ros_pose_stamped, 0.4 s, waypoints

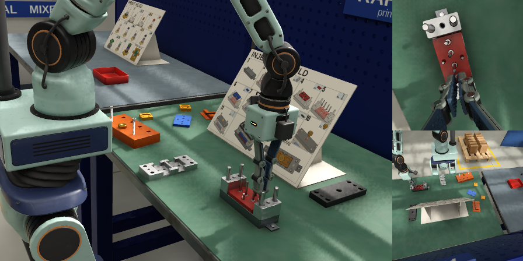R 365 -309 82, 0 0 -100, 100 1 0, 5. Base. Camera -236 -913 548, 52 76 -39, 84 -54 8
pose: {position: {x: 0.3649, y: -0.3090, z: 0.0824}, orientation: {x: 0.702, y: 0.712, z: 0.001, w: 0.000}}
gripper: {position: 0.0047}
base: {forward: 0.0000, left: 0.0000, turn_left: 0.000}

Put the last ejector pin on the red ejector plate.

pose: {position: {x: 0.3642, y: -0.3085, z: 0.0811}, orientation: {x: 0.703, y: 0.711, z: 0.002, w: 0.001}}
gripper: {position: 0.0000}
base: {forward: 0.0001, left: -0.0001, turn_left: 0.000}
